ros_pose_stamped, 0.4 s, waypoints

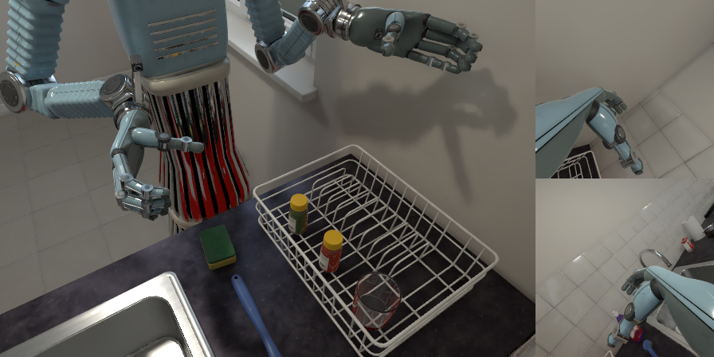R 442 -164 351, 72 68 -14, 69 -72 3, 99, tips 16 29 128, 25 145 127, 6 145 127, -11 146 122, -28 148 107. L 515 256 458, 83 -55 -5, -55 -83 2, 108, tips 16 -23 126, 25 -155 127, 7 -155 127, -11 -156 122, -28 -156 103. Camera 842 -241 706, -62 36 -70, 52 85 -2
right_pose: {position: {x: 0.4420, y: -0.1638, z: 0.3507}, orientation: {x: -0.695, y: -0.292, z: -0.614, w: 0.234}}
right_gripper: {position: 0.0994}
right_thumb: {thumb_x: 0.0161, thumb_y: 0.0292, thumb_z: 0.1279}
right_index: {index_x: 0.0249, index_y: 0.1450, index_z: 0.1274}
right_middle: {middle_x: 0.0065, middle_y: 0.1452, middle_z: 0.1273}
right_ring: {ring_x: -0.0113, ring_y: 0.1458, ring_z: 0.1225}
right_little: {little_x: -0.0276, little_y: 0.1485, little_z: 0.1067}
left_pose: {position: {x: 0.5145, y: 0.2558, z: 0.4581}, orientation: {x: 0.696, y: -0.202, z: 0.658, w: 0.206}}
left_gripper: {position: 0.1080}
left_thumb: {thumb_x: 0.0161, thumb_y: -0.0228, thumb_z: 0.1263}
left_index: {index_x: 0.0249, index_y: -0.1553, index_z: 0.1273}
left_middle: {middle_x: 0.0065, middle_y: -0.1551, middle_z: 0.1273}
left_ring: {ring_x: -0.0113, ring_y: -0.1558, ring_z: 0.1225}
left_little: {little_x: -0.0280, little_y: -0.1557, little_z: 0.1031}

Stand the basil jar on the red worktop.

right_pose: {position: {x: 0.4384, y: -0.1127, z: 0.3068}, orientation: {x: -0.664, y: -0.458, z: -0.540, w: 0.242}}
right_gripper: {position: 0.0808}
right_thumb: {thumb_x: 0.0160, thumb_y: 0.0409, thumb_z: 0.1289}
right_index: {index_x: 0.0248, index_y: 0.1374, index_z: 0.1273}
right_middle: {middle_x: 0.0065, middle_y: 0.1396, middle_z: 0.1273}
right_ring: {ring_x: -0.0113, ring_y: 0.1371, ring_z: 0.1225}
right_little: {little_x: -0.0276, little_y: 0.1396, little_z: 0.1064}
left_pose: {position: {x: 0.5144, y: 0.2555, z: 0.4584}, orientation: {x: 0.695, y: -0.202, z: 0.658, w: 0.206}}
